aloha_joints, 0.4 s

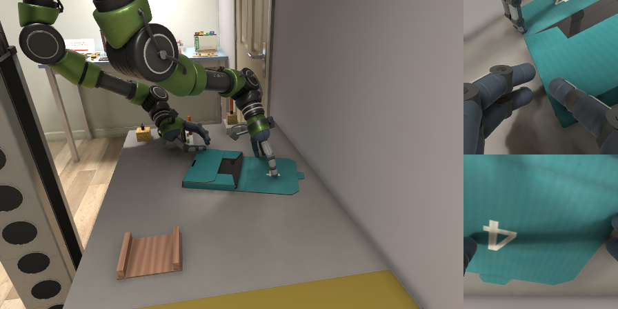R joints -28 14 60 -40 -94 -41, 511 -98 22, 23 -9 -97, 20 98 -4, 113, tips 0 -65 146, 12 67 146, -12 64 146. L joints 6 -20 80 60 -74 -33, 370 65 41, 71 -61 -35, -70 -56 -43, 12, tips 0 16 146, 12 -13 147, -12 -13 147. Torso joints 779. Base. Camera 111 -755 453, 35 81 -47, 91 -41 -1
[0.110, -0.351, 1.394, 1.054, -1.291, -0.578, 0.09, 0.000, 0.016, 0.146, 0.012, -0.013, 0.147, -0.012, -0.013, 0.147, -0.492, 0.245, 1.044, -0.693, -1.644, -0.717, 0.90, 0.000, -0.065, 0.146, 0.012, 0.067, 0.146, -0.012, 0.064, 0.146, 0.779, 0.000, 0.000, 0.000]

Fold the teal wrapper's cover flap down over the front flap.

[0.116, -0.331, 1.364, 1.014, -1.324, -0.603, 0.20, 0.000, 0.030, 0.149, 0.012, -0.013, 0.147, -0.012, -0.013, 0.147, -0.473, 0.177, 1.137, -0.690, -1.686, -0.720, 0.86, 0.000, -0.064, 0.146, 0.012, 0.057, 0.148, -0.012, 0.064, 0.146, 0.778, 0.000, 0.000, 0.000]
